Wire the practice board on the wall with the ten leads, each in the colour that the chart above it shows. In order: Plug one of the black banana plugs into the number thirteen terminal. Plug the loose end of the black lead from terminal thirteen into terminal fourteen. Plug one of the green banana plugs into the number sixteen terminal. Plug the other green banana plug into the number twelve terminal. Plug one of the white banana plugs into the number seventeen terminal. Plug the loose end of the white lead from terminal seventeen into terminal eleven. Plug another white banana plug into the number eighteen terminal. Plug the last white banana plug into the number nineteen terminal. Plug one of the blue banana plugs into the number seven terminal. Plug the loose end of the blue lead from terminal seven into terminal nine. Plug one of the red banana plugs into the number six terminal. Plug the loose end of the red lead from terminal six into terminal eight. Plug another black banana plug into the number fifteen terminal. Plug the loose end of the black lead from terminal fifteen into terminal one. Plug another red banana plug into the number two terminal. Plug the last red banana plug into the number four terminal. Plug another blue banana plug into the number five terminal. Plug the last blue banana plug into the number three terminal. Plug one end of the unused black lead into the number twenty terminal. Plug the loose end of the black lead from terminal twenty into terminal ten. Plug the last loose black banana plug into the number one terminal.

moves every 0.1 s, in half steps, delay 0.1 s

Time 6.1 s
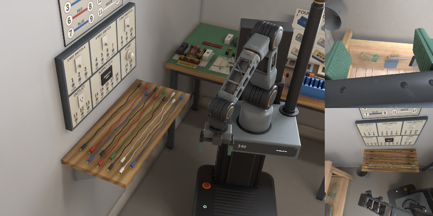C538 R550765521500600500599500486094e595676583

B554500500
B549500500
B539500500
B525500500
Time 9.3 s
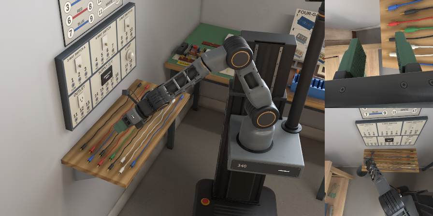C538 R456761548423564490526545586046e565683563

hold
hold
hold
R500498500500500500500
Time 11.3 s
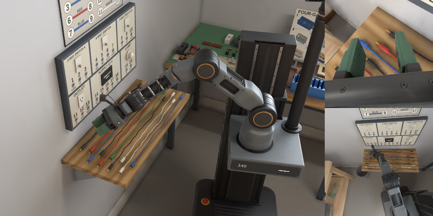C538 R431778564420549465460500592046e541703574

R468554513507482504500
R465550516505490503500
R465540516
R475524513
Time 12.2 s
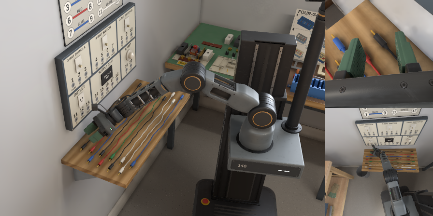C538 R422791568423549459450493586046e530720578

R469528484
R463536479500496500500
R468534482
R480528489
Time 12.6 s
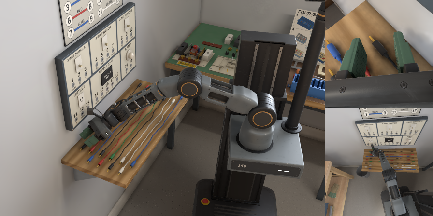C538 R417796565424549457448493585038e527728577

R493524496
R500516500
R500518500
hold
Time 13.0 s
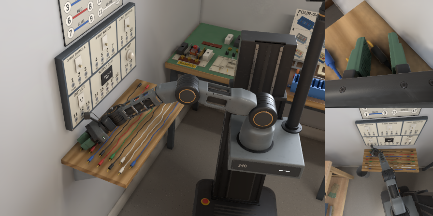C538 R414799564423548457448493585029e525734577

hold
R503508503
R506500507
hold
R505502505
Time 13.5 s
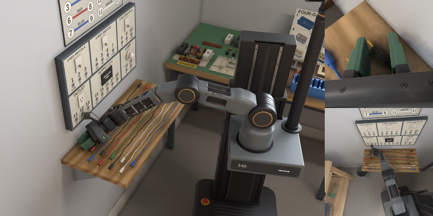C538 R414799564424548457448494585029e526733577

R502504499
hold
hold
R502504499502500499471
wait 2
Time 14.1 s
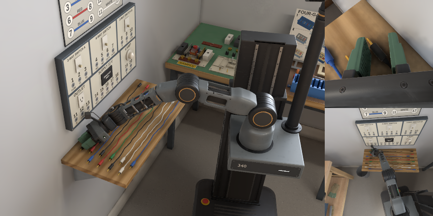C538 R415799564423548457448493585029e526733577

hold
hold
R499504502500500500500
hold
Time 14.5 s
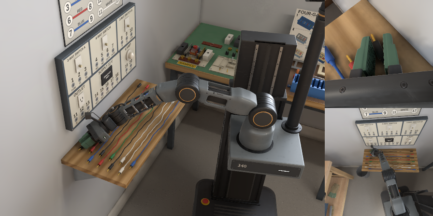C538 R415800564424548457448493585012e526733577

hold
hold
hold
R513482494
R528460488501502498500
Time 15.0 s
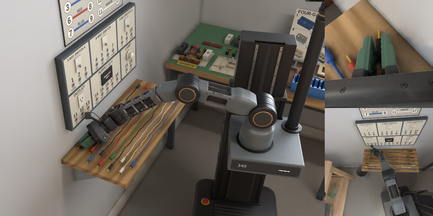C538 R415800564424548457448493585011e526733577

R538442488500508494500
R541442491500516485500
R542444493502524483500
R542446495504530482500
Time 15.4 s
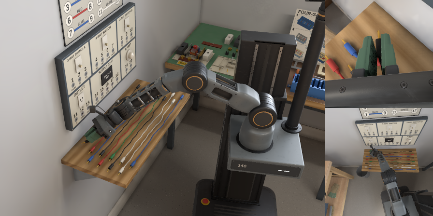C538 R423788562424554464455496589011e531717575

R543446497504532484500
R543444499503534489500
R545442498502536493500
R548442500503536497500
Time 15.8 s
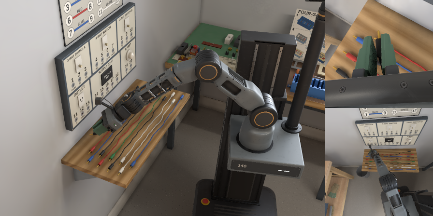C538 R433776561423561484478497598011e542701570

R547442504502536501500
R544446509501536504500
R537460523502536506500
R526474536500534508500
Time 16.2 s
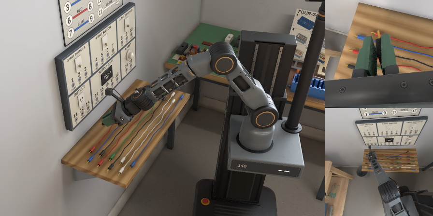C538 R443763563420560506505496600011e553690565

R504490545501534510500
R480500547501534512500
R462504543500530515500
R454502537500524515500
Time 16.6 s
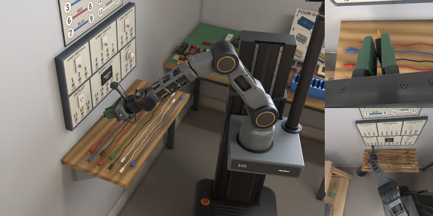C538 R442762572420554526530498595011e555689565

R454500531501514510500
R459502524
R476500513
R493500504
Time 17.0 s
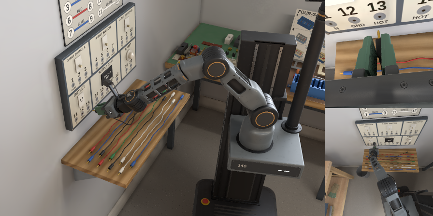C538 R433762579419549534538500592011e547695566

R500498500500500500500
hold
hold
R495498503500502500500
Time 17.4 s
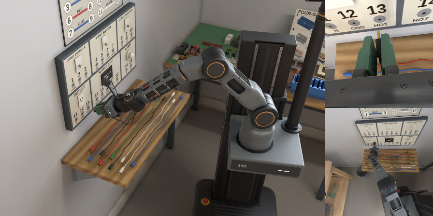C538 R433762579419549533538500592011e547696566

R489498507500506500500
R486498510500508500500
R488498508500506500500
R489498507500504500500
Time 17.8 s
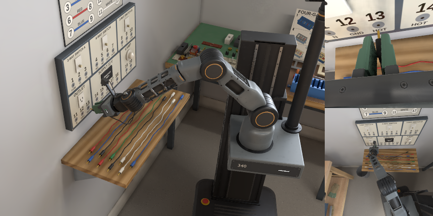C538 R430761580421549537542500591011e545697566

R489498507
R487500506
R487502506
R491500505
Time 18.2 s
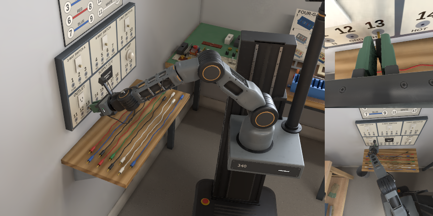C538 R428761582421549538543500590011e543699566

hold
hold
R489500505501500502500
R480502510
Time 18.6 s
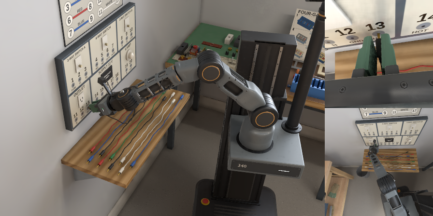C538 R427761582421549538543500590011e543700566

R478502510501500504500
R480502510
R476502511
R478502510
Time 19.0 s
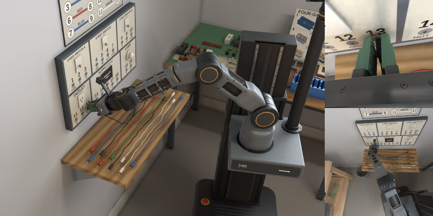C538 R425762583421549538543500590011e541702567

R478502510503500503500
hold
R476502513
R478502512
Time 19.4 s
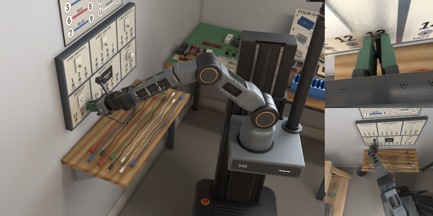C538 R425761583421549538543499590011e541703567

R488500508501500504500
R497500503501500502500
R501498502
R504498499500500500500
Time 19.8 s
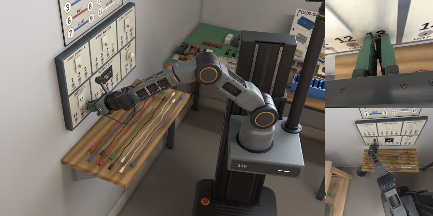C538 R425762583421549537543500590011e541702567

R506498500
hold
R506498498
hold
R506498498500502500510
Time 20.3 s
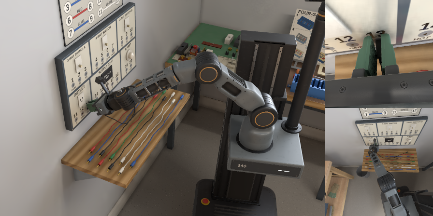C538 R425762583421549537542500591011e541702567

R506498498500502500507
hold
hold
R504496499
R523486492
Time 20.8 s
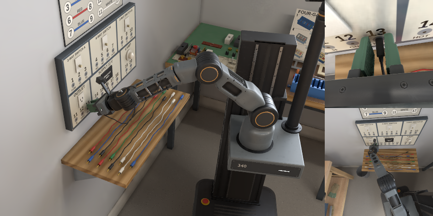C538 R425761583421548538543500590019e542701567

R546474487499502498506
R569472504499508496500
R583480531498514494514
R586488558498520494500
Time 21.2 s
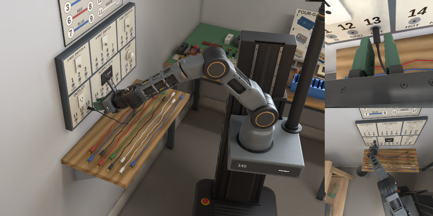C538 R435757582423550539545500589018e549694566

R582496573498524494500
R576504581498528494500
R570504585498528494500
R565504588499530496500
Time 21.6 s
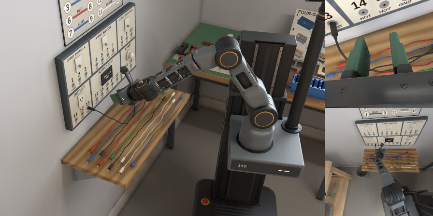C538 R453755596432553551559499580032e559686569

R562502593499532498500
R555502597500532500500
R547500599501534502500
R544502600501534502500
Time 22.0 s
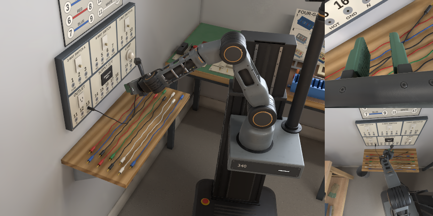C538 R466756616446554564576499565032e564683574

R540500601501534504500
R538500602502534506500
R537502600502534506500
R535510598501534504500
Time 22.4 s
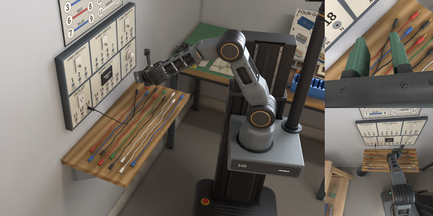C538 R475756638462552576590502543032e563685580

R527524594501532502500
R513552579499528498500
R499576558499522496500
R485590535499516496500
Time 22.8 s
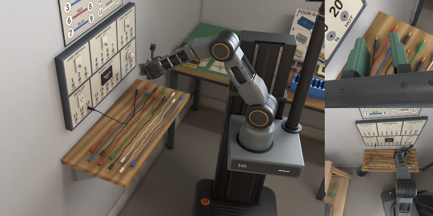C538 R481762658481552583598503521032e556691588

R473594522499514496500
R461588517501510496500
R455578518501504498500
R459558517
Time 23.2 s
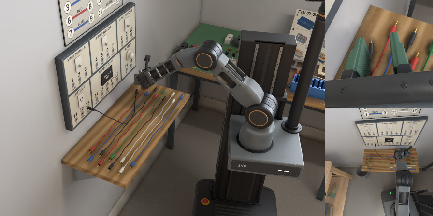C538 R476782665492553584600500510032e543706595

R467536515
R479516508501500502500
hold
hold
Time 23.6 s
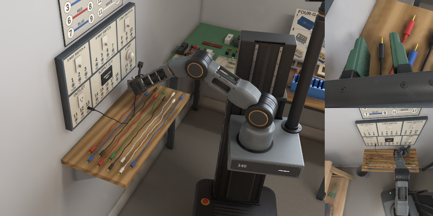C538 R469791668492553584600500509032e537718597

hold
hold
hold
R499518504500512500487
R500536506500524500500
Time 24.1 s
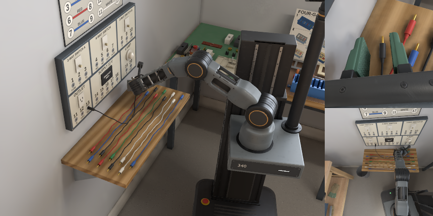C538 R469791668492553584600500509032e537718597

R499540504499518498500
R500530500
R502520499
R500516500
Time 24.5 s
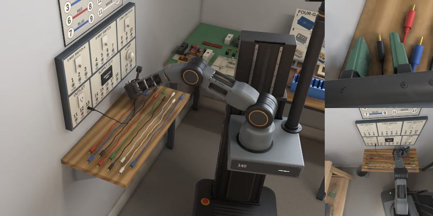C538 R469798669503553585600500497032e533727598

hold
hold
R502504499500500500479
hold
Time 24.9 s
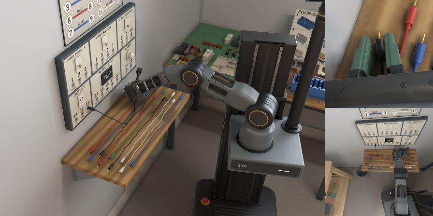C538 R468800669502553585600500498019e533728598

hold
hold
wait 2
R513482494
R529458484498498501500
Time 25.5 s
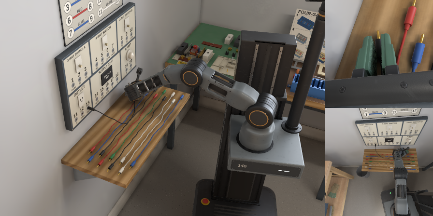C538 R469800669502553585600500497011e533728598

R532430464498488499500
R529420445497478495500
R519418431497470495500
R511422425497466497500
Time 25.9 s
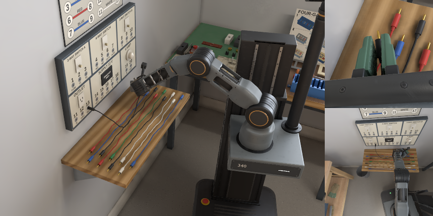C538 R475787662495554584600499507011e540710594

R506424424498464501500
R504426422499464502500
R501430419499464502500
R495438419501464502500
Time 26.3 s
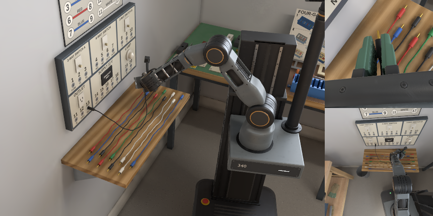C538 R476770645473555579594499533011e554692584

R486450417501462504500
R477462413499462502500
R466474414498464501500
R460486413500464500500
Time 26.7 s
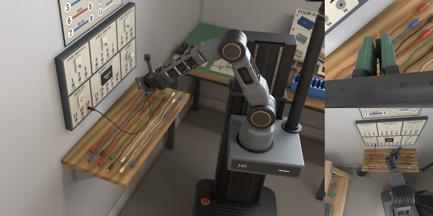C538 R474759627451554569582500557011e565683577

R454498415500462500500
R450504414500462500500
R440506417499464498500
R431508421500464500500
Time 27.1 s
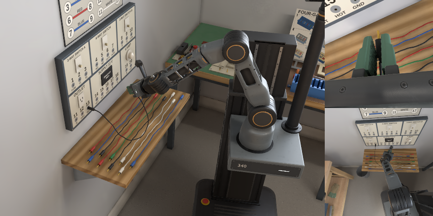C538 R464757608435554553563500578011e565682573

R419512445501468502500
R411516470501476502500
R421514490499486502500
R442510501
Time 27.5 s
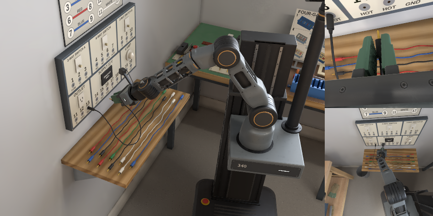C538 R447760595424554537544499590011e556688572

R471504506
hold
R499498502
hold
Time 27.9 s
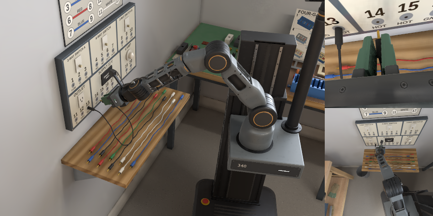C538 R439762595423554535541500591011e550693572

hold
hold
R493500504
R486500508502502499500
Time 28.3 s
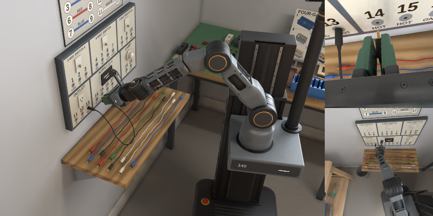C538 R439761595423553535542500591011e550693572

R486502508
R489500505
R487498506
R487500506
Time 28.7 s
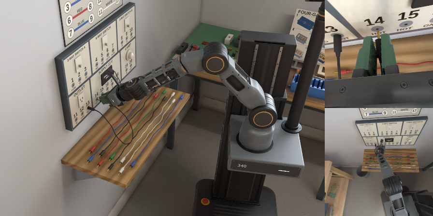C538 R436762597424553536542499591011e548695573

R491500505
hold
hold
hold
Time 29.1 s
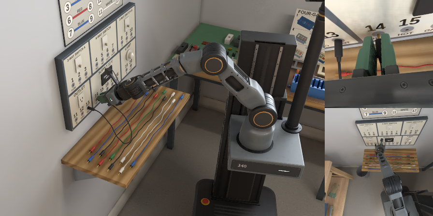C538 R434761598424554536542499591011e547696573

R489502505501500502500
R482502509
R480502510501500502500
R480502510
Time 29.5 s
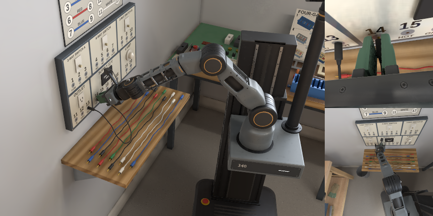C538 R433762598423553536542500591011e546697574

R478502510501500504500
R480502510
R478502512
hold
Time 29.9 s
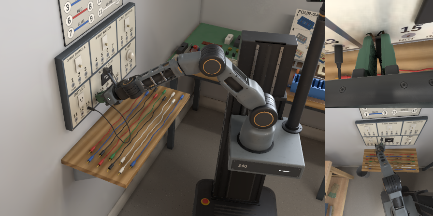C538 R432762599423553536542500591011e545698574

R476502513
R478502512
R486500508
R495500505502502501500
